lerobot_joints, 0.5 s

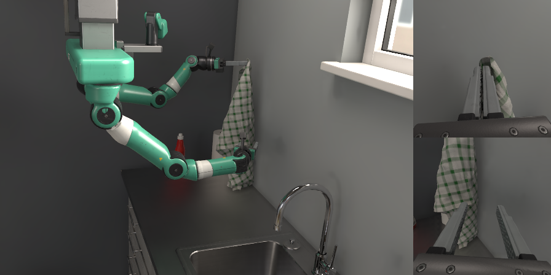R joints 9 43 55 -95 64 -81, 604 -76 330, 58 81 -1, 81 -58 0, 50. L joints 12 69 68 -128 54 -33, 683 188 622, 88 -47 8, -47 -88 0, 2. Torso joints 449. Base. Camera -193 -1564 927, 35 88 -33, 93 -36 6
{"right_j1.pos": 9.1, "right_j2.pos": 42.8, "right_j3.pos": 54.7, "right_j4.pos": -94.6, "right_j5.pos": 63.8, "right_j6.pos": -81.0, "right_grip.pos": 62, "left_j1.pos": 12.3, "left_j2.pos": 68.6, "left_j3.pos": 67.9, "left_j4.pos": -127.5, "left_j5.pos": 54.4, "left_j6.pos": -33.2, "left_grip.pos": 3, "t1.pos": 448.6, "forward.pos": 0.0, "left.pos": 0.0, "turn_left.pos": 0.0}

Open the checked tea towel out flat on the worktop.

{"right_j1.pos": 9.4, "right_j2.pos": 42.2, "right_j3.pos": 55.7, "right_j4.pos": -94.6, "right_j5.pos": 64.9, "right_j6.pos": -80.7, "right_grip.pos": 62, "left_j1.pos": 12.9, "left_j2.pos": 68.3, "left_j3.pos": 69.2, "left_j4.pos": -125.9, "left_j5.pos": 56.2, "left_j6.pos": -33.2, "left_grip.pos": 0, "t1.pos": 448.6, "forward.pos": 0.0, "left.pos": 0.0, "turn_left.pos": 0.0}
